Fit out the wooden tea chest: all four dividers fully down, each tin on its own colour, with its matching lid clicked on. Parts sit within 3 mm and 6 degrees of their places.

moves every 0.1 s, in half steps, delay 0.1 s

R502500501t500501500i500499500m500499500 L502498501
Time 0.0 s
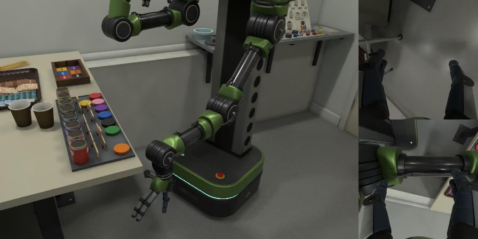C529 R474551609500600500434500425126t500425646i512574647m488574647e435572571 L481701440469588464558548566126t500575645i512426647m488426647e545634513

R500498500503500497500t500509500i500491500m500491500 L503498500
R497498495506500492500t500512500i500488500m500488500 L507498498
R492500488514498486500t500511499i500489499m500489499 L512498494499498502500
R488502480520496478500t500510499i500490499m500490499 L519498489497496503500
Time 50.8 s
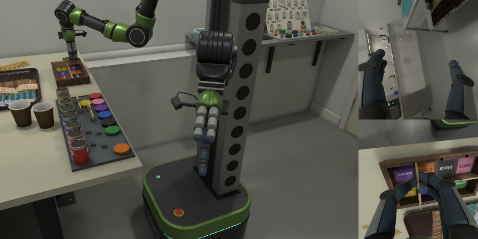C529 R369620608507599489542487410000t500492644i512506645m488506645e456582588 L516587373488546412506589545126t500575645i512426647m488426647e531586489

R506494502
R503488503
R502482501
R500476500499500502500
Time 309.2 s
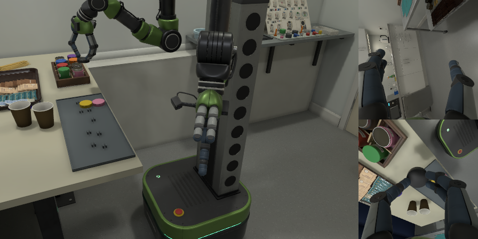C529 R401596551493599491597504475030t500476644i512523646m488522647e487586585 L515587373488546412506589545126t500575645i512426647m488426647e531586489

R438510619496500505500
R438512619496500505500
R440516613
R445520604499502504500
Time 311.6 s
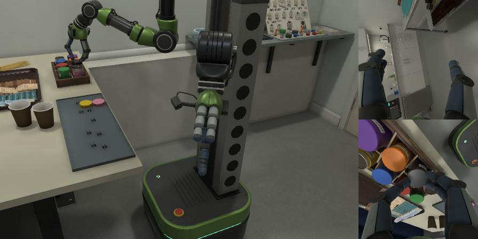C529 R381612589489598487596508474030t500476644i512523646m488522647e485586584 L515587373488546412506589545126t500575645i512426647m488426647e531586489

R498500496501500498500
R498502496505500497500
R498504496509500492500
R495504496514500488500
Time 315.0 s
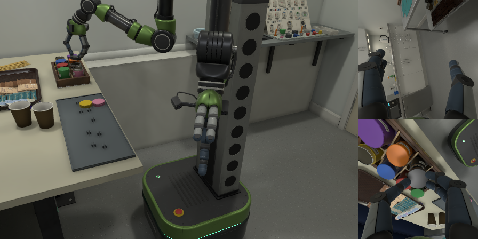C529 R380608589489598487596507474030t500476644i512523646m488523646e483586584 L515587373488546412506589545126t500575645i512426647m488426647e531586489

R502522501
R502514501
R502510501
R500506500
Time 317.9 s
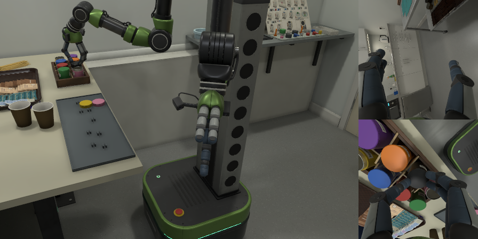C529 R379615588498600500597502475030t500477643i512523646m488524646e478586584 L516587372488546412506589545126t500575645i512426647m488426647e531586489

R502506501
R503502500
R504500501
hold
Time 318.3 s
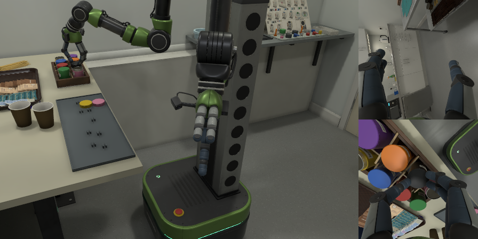C529 R379615588500600500597500475030t500477643i512523646m488524646e478586584 L515587373488546412506589545126t500575645i512426647m488426647e531586489

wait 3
Rm500479493
Rt500517494i500486495m500484495
Rt500505500i500496499m500495499
Rt500496502i500504500m500503500
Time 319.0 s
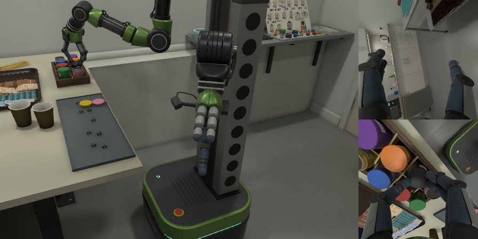C529 R379615588500600500597500475030t500476643i512523646m488524646e478586584 L515587373488546412506589545126t500575645i512426647m488426647e531586489

Rt500494502i500505500m500505501
Ri500506500
Rt500494501i500503500
Rt500496501i500501500m500501500
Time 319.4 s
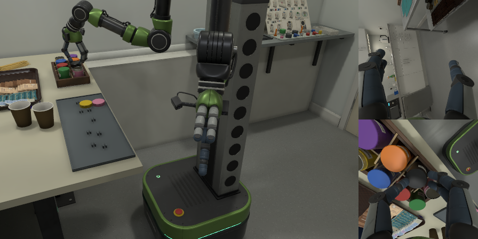C529 R379615588500600500597500475039t500472645i512528646m488528647e478586584 L516587373488546412506589545126t500575645i512426647m488426647e531586489

Rt500497501
R502496501i500499500
R503486500
R508472491500502500500
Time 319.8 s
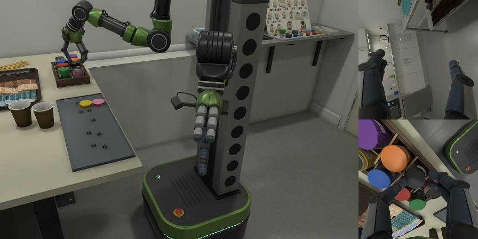C529 R379614588500600500597500475042t500469646i512528646m488528647e478586584 L515587373488546412506589545126t500575645i512426647m488426647e531586489

R516462474500504500500t500501500
R533460449500506500500t500502500
R548466428500506500500
R560474409500508500500
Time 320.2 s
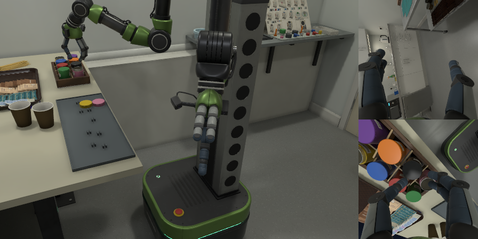C529 R383609582500600500596500472041t500470646i512528646m488528647e478586584 L515586373488546412506589545126t500575645i512426647m488426647e531586489

R564480398500510500500
R568486393498510499500
R569490391498510499500
R569494391498510499500
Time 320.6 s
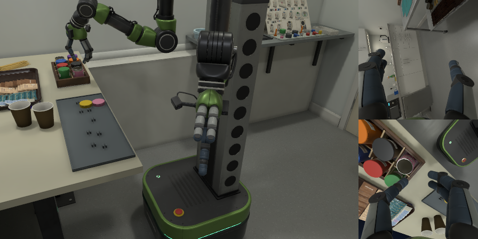C529 R393605565500600501594500467040t500470646i512528646m488528647e483586584 L516587373488546412506589545126t500575645i512426647m488426647e531586489

R570498390498512499500
R570500390498512499500
R569504391498510499500
R569508391498510499500
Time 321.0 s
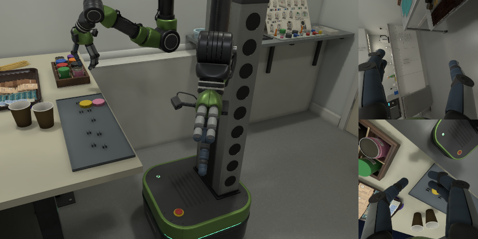C529 R405605545500600500592500461040t500470646i512528646m488528647e485586584 L515587373488546412506589545126t500575645i512426647m488426647e531586489

R568512393498510499500
R567518397498510499500
R559524407500510500500
R549534426500508500500
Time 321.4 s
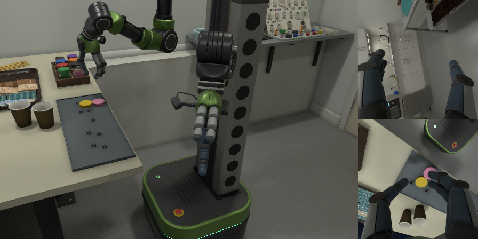C529 R417607526500600500589500455040t500470646i512528646m488528647e482586581 L515587373488546412506589545126t500575645i512426647m488426647e531586489

R534544448498506499500
R518554474
R508558491
R503550500
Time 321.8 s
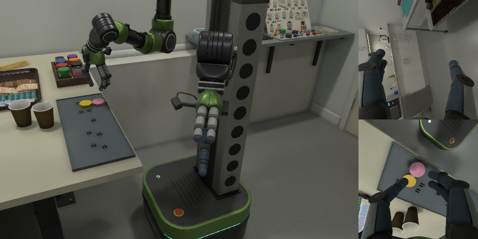C529 R422615517500600500588500452040t500470646i512528646m488528647e481586579 L516587372488546412506589545126t500575645i512426647m488426647e531586489

R502534501
R502518501
hold
hold
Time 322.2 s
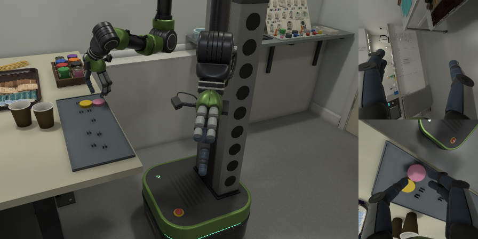C529 R422621517500600500588500452040t500470646i512528646m488528647e482586580 L515587373488546412506589545126t500575645i512426647m488426647e531586489

hold
R499502504
R498508506
R498518506
R499528504
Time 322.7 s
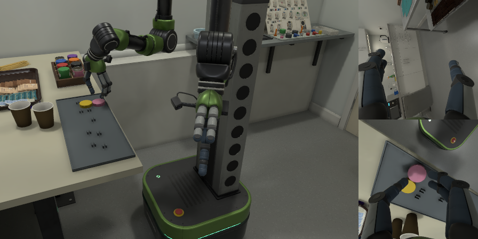C529 R422622518500600500588500452040t500470646i512528646m488528647e482586580 L515587372488546412506589545126t500575645i512426647m488426647e531586489

R499530504
R500528503
R500520503
R502514501
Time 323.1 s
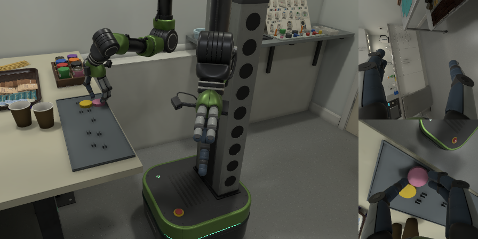C529 R422627518500600500588500452040t500470646i512528646m488528647e482586581 L515587372488546412506589545126t500575645i512426647m488426647e531586489

hold
hold
hold
hold
Rt500506499i500495500m500495500
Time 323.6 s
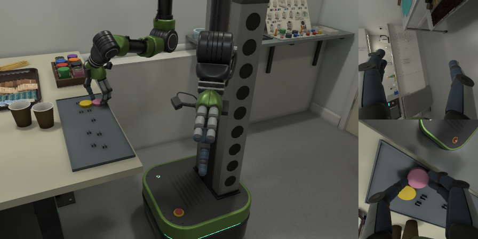C529 R422629518500600500588500452040t500470646i512528646m488528647e482586582 L515587372488546412506589545126t500575645i512426647m488426647e531586489

hold
Rt500506500m500495500
Rt500501500i500500501m500499500
Rt500506498i500495499m500494498
Rt500508497i500494498m500493498
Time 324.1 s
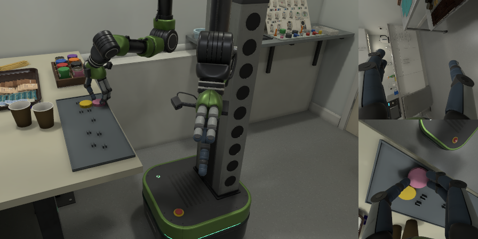C529 R422629518500600500588500452032t500475645i512524647m488525647e482586582 L515587372488546412506589545126t500575645i512426647m488426647e531586489

Rt500508498i500494498
Rt500508498i500494498m500493498
Ri500493498m500492498
Rt500509497
hold
Rt500511497i500491498m500490498
hold
R500498503t500513496i500490497m500489497
R500494503
R500488503t500515495i500489496m500488496
R502476501
R502458501t500516495i500487496m500486496
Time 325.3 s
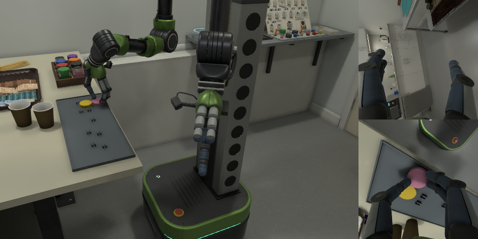C529 R422628518500600500588500452029t500477645i512523647m488524647e482586582 L515587372488546412506589545126t500575645i512426647m488426647e531586489

R502438501t500517494
R500414500t500518493i500486495m500485495
R500400500
R502396501t500519493i500485495m500484495
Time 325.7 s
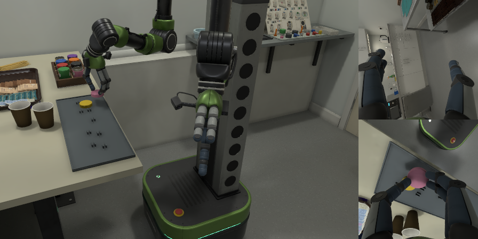C529 R422616518500600500588500452029t500477645i512523647m488524647e481586580 L515587373488546412506589545126t500575645i512426647m488426647e531586489

R498406509t500520492i500484494m500483494
R486424527499500502500
R472442552497500503500t500522491i500483494m500482494
R455460579496500505500
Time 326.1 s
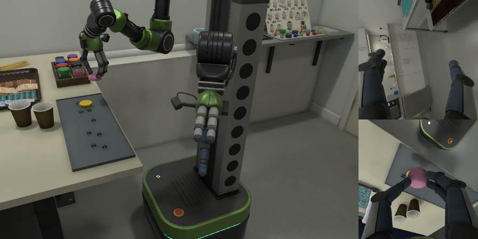C529 R420601520500600499588500452029t500477645i512523647m488524647e478586575 L515587372488546412506589545126t500575645i512426647m488426647e531586489

R442470597493500505500t500523490i500481493m500480493
R435480610492500507500
R433486615492500507500t500525489i500480492m500479492
R432494617494500508500
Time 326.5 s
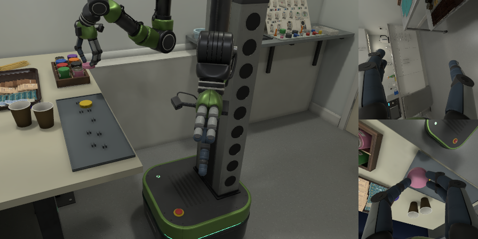C529 R410596536497600495588500452029t500477645i512523647m488524647e480586580 L515587373488546412506589545126t500575645i512426647m488426647e531586489

R431500619494500508500
R431506619494500508500
R432510617494502508500
R436518612494502508500
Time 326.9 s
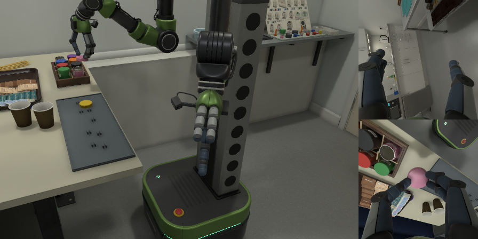C529 R398596557493599491588501452029t500477645i512523647m488524647e483586584 L515587373488546412506589545126t500575645i512426647m488426647e531586489

R441526602495500506500
R453536581495500506500
R468540556
R483536530499500504500
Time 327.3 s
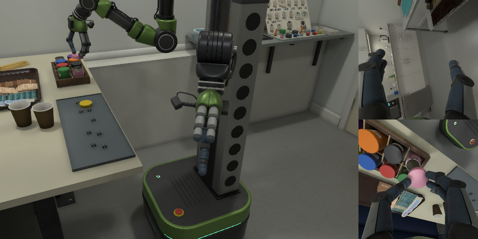C529 R388600573490599487588502452029t500477645i512523647m488524647e484586584 L515587373488546412506589545126t500575645i512426647m488426647e531586489

R494526513
R500516503
hold
hold
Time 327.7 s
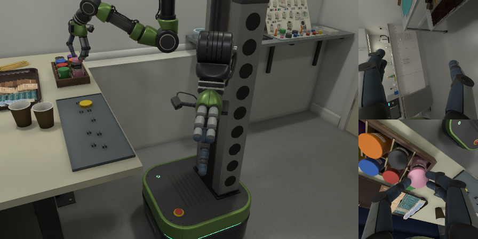C529 R386605576489599487588503452029t500477645i512523647m488524647e486586584 L515587373488546412506589545126t500575645i512426647m488426647e531586489

R502500501
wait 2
R502504501
R503510500
R503520500
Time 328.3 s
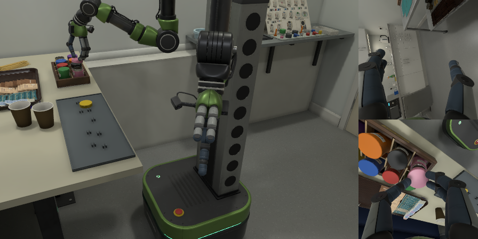C529 R386606576489599487588504452029t500477645i512523647m488524647e486586584 L515587373488546412506589545126t500575645i512426647m488426647e531586489

R503526500
R502526501
R502520501
R502514501
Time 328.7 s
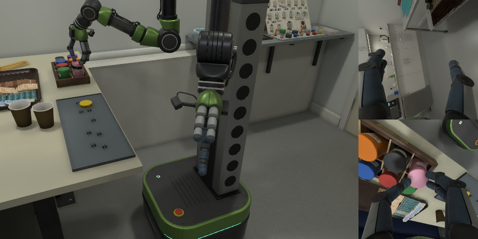C529 R387610576489599487588504452029t500477645i512523647m488524647e488586585 L515587373488546412506589545126t500575645i512426647m488426647e531586489

R502510501
R500506500
R498504499
hold
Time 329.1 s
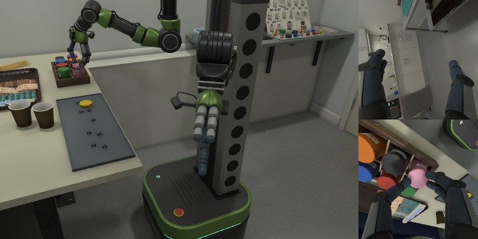C529 R386612575489599487588504452029t500477645i512523647m488524647e489586585 L515587373488546412506589545126t500575645i512426647m488426647e531586489

R497500497
R498502496504500495500
R497502495509500492500
R497504495514500488500
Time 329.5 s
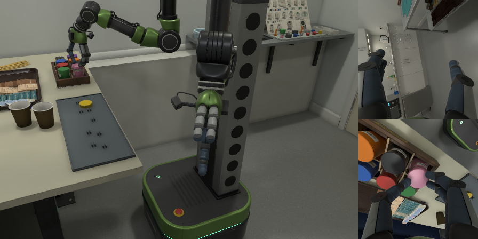C529 R386612575490599488588503452029t500477645i512523647m488524647e488586585 L515587373488546412506589545126t500575645i512426647m488426647e531586489

R497504495516500487500
R498504496516500487500
R500504497512500489500
R500502500508500493500
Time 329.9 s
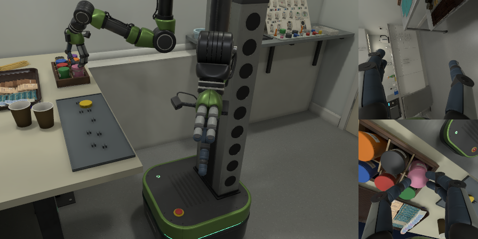C529 R385613574498600497588501452029t500477645i512523646m488524647e482586584 L515587373488546412506589545126t500575645i512426647m488426647e531586489

R503502503
hold
hold
R502502504500500500500
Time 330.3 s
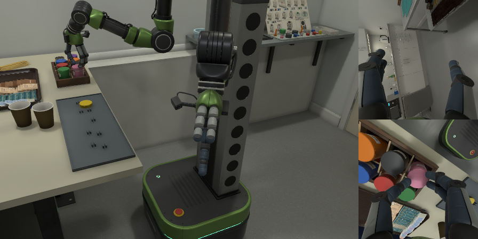C529 R385613574500600500588500452029t500477645i512523646m488524647e480586583 L516587373488546412506589545126t500575645i512426647m488426647e531586489

R500502503
hold
hold
R503510503
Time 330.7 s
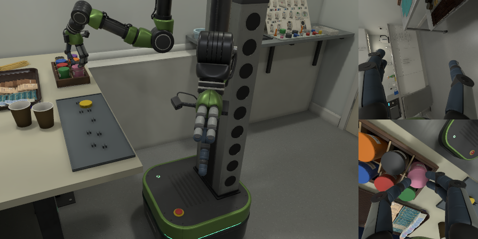C529 R385613574500600500588500452029t500477645i512523646m488524647e480586583 L515587373488546412506589545126t500575645i512426647m488426647e531586489

R503518503
R503524503
R502528501
R502530501
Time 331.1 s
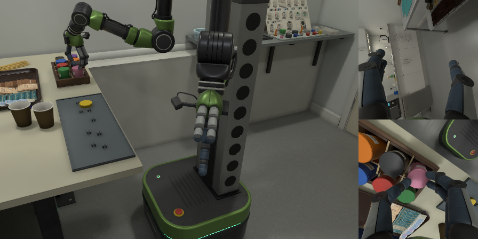C529 R385615574500600500588500452029t500477644i512523646m488524647e481586583 L516587373488546412506589545126t500575645i512426647m488426647e531586489

R503536503
R503538503
R503534503
R502524501
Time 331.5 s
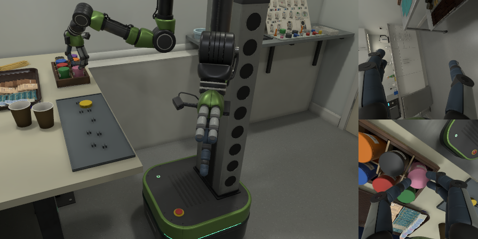C529 R385615574498600500588501452030t500477644i512524646m488525646e481586583 L516587372488546412506589545126t500575645i512426647m488426647e531586489

R502512501
R502506501
R502500501
hold
